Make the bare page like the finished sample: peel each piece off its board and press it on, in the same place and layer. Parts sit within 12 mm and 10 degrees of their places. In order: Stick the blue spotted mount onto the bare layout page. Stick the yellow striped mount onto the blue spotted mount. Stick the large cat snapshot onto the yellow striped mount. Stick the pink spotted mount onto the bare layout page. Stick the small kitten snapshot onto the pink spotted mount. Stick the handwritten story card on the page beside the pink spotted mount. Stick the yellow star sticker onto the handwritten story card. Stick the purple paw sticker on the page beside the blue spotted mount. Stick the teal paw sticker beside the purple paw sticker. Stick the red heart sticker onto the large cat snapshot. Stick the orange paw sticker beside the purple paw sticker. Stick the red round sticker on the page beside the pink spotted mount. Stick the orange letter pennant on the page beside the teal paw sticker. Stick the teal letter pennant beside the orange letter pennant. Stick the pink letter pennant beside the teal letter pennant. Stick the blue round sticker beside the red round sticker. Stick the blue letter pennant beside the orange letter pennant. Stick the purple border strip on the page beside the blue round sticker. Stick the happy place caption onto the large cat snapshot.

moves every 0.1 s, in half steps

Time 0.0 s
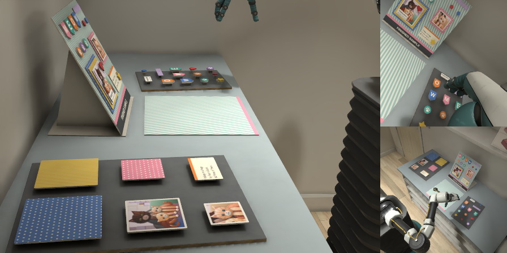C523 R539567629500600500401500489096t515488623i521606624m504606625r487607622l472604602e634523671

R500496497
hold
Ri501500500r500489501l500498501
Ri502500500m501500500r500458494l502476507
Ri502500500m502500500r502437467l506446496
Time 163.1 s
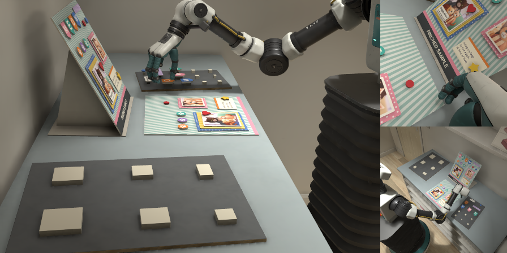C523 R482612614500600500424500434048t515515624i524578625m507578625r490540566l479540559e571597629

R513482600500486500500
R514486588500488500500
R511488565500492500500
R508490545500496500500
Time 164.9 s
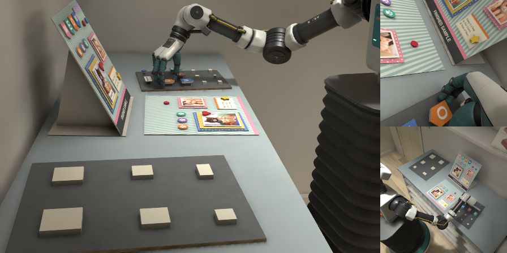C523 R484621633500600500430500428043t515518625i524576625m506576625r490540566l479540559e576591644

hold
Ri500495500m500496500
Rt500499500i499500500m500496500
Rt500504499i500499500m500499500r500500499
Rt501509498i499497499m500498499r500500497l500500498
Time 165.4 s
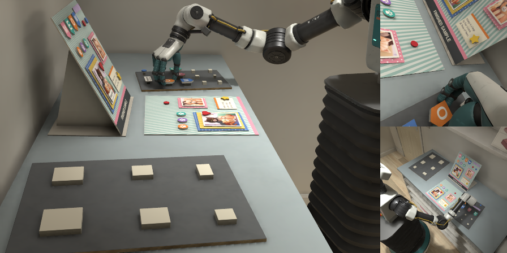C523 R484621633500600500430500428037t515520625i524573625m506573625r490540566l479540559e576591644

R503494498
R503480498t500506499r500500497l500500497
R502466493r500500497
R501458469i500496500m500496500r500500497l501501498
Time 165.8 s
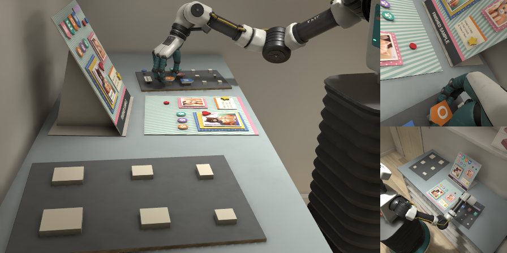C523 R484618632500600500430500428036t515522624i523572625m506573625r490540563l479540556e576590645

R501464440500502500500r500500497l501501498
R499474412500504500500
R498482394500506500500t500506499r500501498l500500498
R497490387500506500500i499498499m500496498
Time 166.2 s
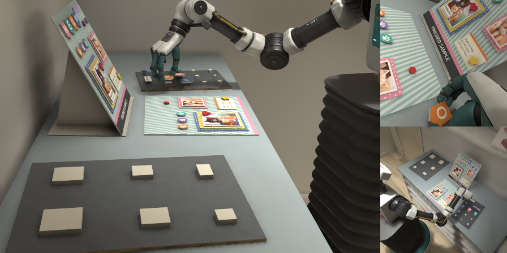C523 R484613616500600500429500430035t515522624i524571625m506573626r490540560l479541554e573595635

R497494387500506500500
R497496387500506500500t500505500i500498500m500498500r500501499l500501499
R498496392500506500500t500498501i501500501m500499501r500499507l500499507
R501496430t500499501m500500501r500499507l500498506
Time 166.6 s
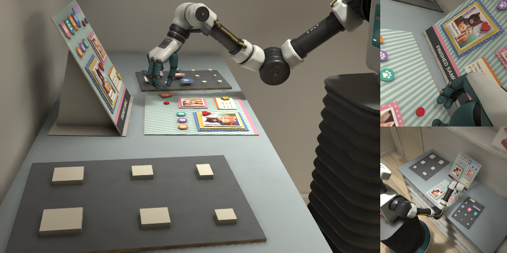C523 R483613593500600500425500433024t515529624i524568625m506569625r490541560l479540554e569601614

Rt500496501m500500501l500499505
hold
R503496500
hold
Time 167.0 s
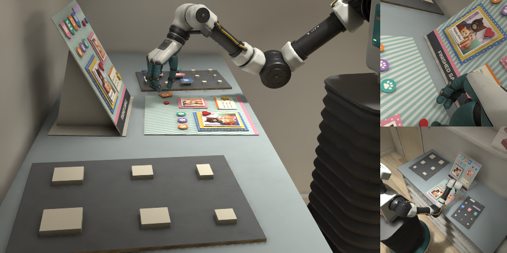C523 R483612590500600500425500434028t515526624i524569626m506569626r490540566l478539559e569602610

hold
hold
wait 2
Rt500499500i500502500m500499499
Rt499490502i498511502m499489492
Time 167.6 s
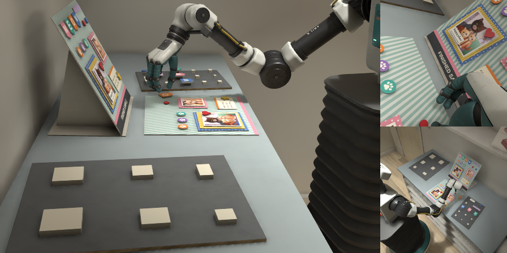C523 R483612589500600500425500434029t515525624i524569626m506569625r490540566l478539559e569602610

Rt500479502i496524502m499480476
Rt500469499i493530498m500477459
Rt501476498i494524496m499488465
Rt500484497i495513496m501496479
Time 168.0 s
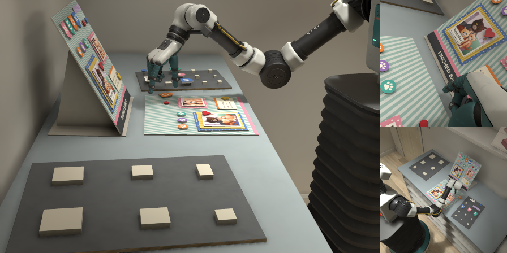C523 R483612589500600500425500434062t515496625i518601625m505544585r490540566l478539559e569602610

Rt500492498m501500490
hold
Ri499501500m500500496
Rm500500498
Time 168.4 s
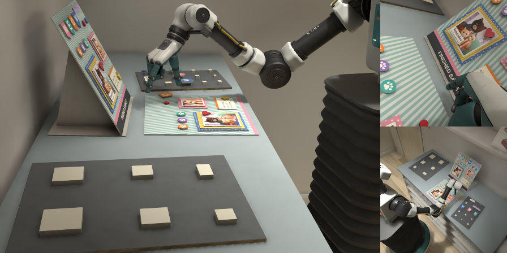C523 R483612589500600500425500434072t515488623i515606624m506544575r490540566l478539559e569602610

R503496500500504500500t500511502i499483500
R502496503500508500500i500488502
R504498505500514500500t500513500i500488498
R503498508500524500500t500509496i501488486
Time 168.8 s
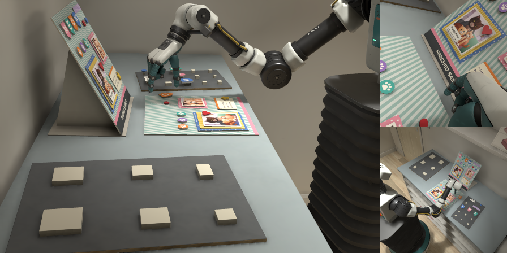C523 R483612590500600500423500437055t515498625i515593625m506544574r490540566l478539559e569603610

R503498510501530502500t500509492i501486483
R502498512501534502500t500512484i501490486
R503500513500538500500t501510486i501497495
R503498513500540500500t500505495i500500499
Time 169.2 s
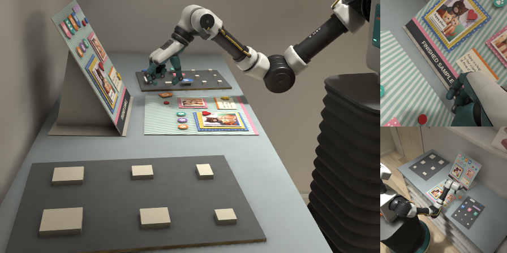C523 R483613593500600500409500459030t516515610i516576608m506544574r490540566l478539559e572605608

R503498513500538500500t500503500i501496499m500500498r500500499l501500499
R503498513500538500500t500499500i500499500m501500500r500500501l501500500
R504498515501538502500t500501498i500497499m500500499r500500499
R504498515501538502500t500504498i500496499m500500497r500500497l500500497
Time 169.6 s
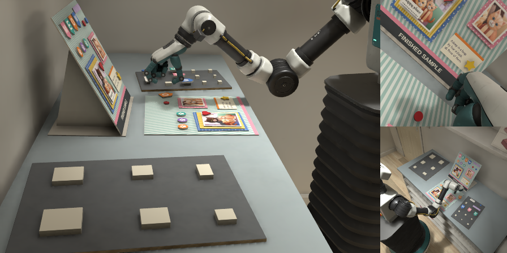C523 R483613596500600500401500486028t516516609i516574607m506544573r490540566l479539559e574607605

R503498513500536500500t501502497i500501500m500500501r500500501l500500501
R503498513502538499500t500500499i500500501m500500501r500500501l500500501
R503498513502538499500t500500499i499503501m500500503r500500502
R503498513500538500500m500500501
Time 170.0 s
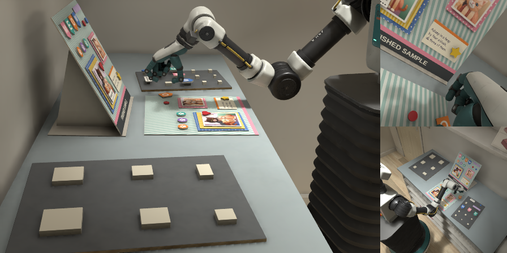C523 R483614599500600500401500514026t516518607i516574608m506544574r490540566l479539559e574608600

R502498516500538500500i500502500
R504498515501538502500
R504500515503538500500
R503498513502538499500
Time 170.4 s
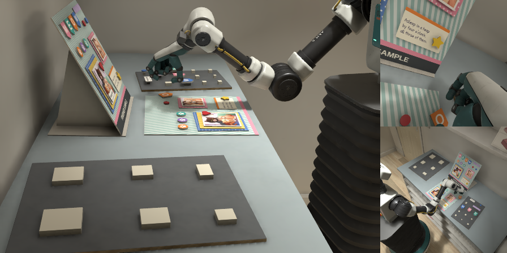C523 R483614602499600500407500537026t516519607i516575608m506544574r490540566l479539559e574608597

R503498513500538500500
R501498514500538500500
R504498515500538500500
R504498515500538500500
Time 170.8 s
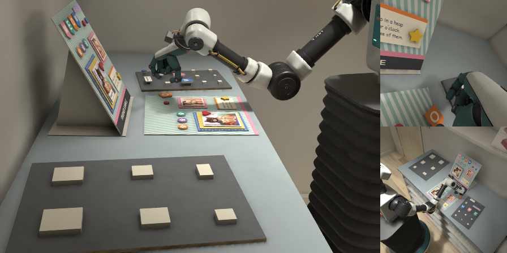C523 R484614606500600500423500564026t516519607i516576608m506544574r490540566l479539559e572606594

R503498513501536502500
R502498512502534499500
R503498510502528499500
R503496508500518500500
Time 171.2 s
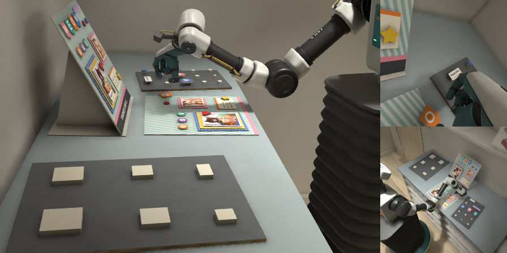C523 R484615609500600500441500581026t516519607i516576608m506544574r490540566l479539559e569604592

R502496503500510500500
R503496500
R503498498501502502500
hold
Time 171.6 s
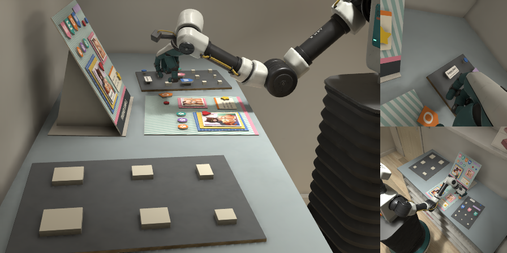C523 R484615609500600500445500584026t516519607i516576608m506544574r490540566l479539559e569603592

R502496499500500500500
R503502500
R503516500
R503534500500502500500
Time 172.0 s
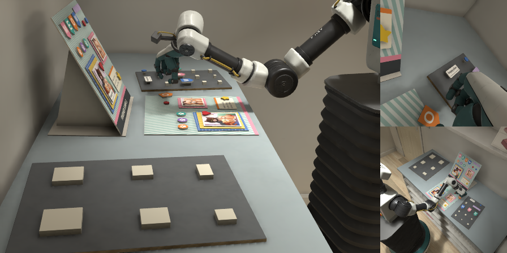C523 R484617610500600500445500584026t516519607i516576608m506544574r490540566l479539559e570604592

R502548499
R502550499
R502540499
R502524499
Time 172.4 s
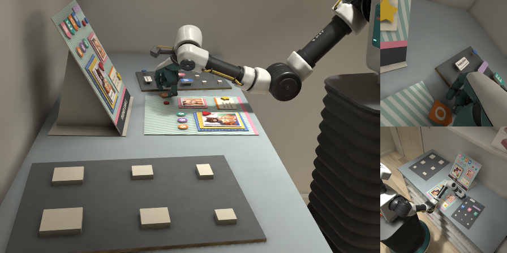C523 R484627610500600500446500584026t516519607i516576608m506544574r490540566l479539559e573607592

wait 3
R503498500
hold
R503500500
R503500498t500499500
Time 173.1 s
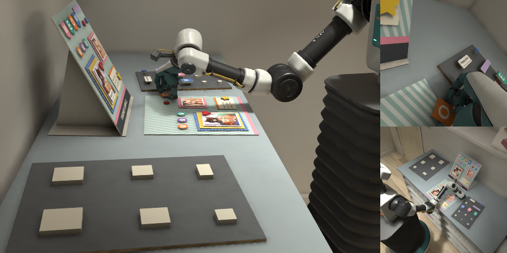C523 R484629610500600500446500584026t516519606i516576608m506544574r490540566l479539559e573607593

Rt501505500i501495500
hold
Rt501504500i500495500
Ri500495500
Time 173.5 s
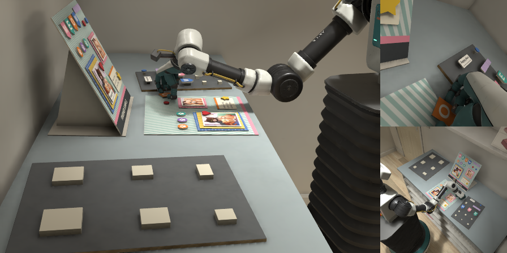C523 R484629610500600500446500584019t517523606i517570608m506544574r490540566l479539559e573607592

Ri500495500
Rt501503500i501495500
Rt500499500i500499500
Rt500502500i500498499m500500498r500500499l500500499
Rt500503499i500497498m500500497r500500497l500500497
Rt500504500i500496499m500500497
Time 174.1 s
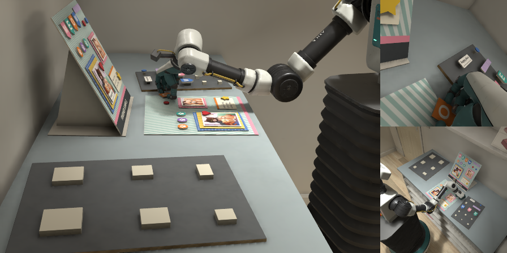C523 R484629610500600500446500584017t517524606i517567608m506544572r490540565l479539558e573607592

Ri501496499m500500497r500500497l501500497
Rm500500497r500500497
Rt500503499m500500497l500501498
Rm500500497r500500497l500500498
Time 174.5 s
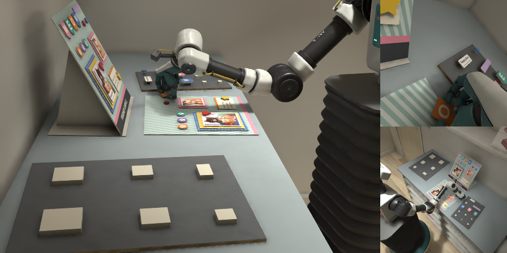C523 R484629609500600500446500584016t517524606i518567608m506544569r491540561l479540555e573607592

hold
Rm500500497r499501498l500501498
hold
R501496502
